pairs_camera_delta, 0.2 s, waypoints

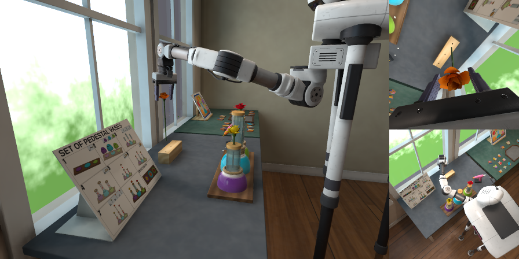R -152 -158 1129, -10 91 40, -82 15 -55, 64. Base. Camera 1255, 0 -97 -26

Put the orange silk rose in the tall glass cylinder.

position x=+0 y=+0 z=+0 grip=-10 | base forward=-5 left=+5 turn_left=+0.0
